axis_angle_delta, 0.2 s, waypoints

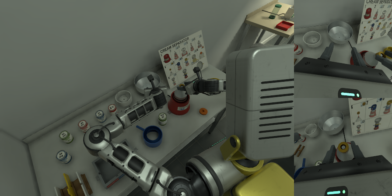R 493 -126 209, 77 13 -63, 17 -99 0, 48. L 533 46 241, 77 -29 -57, -35 -94 0, 56. Base. Camera 22 306 873, 58 -24 -78, -45 -89 -6

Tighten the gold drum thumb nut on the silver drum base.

right position: 0.0 0.1 1.8; rotation: -0.11 0.55 0.83 3.1
left position: 0.0 -0.3 2.8; rotation: -0.08 -0.18 -0.98 7.2; gripper: 9.2
base: 0.0 0.0 0.0
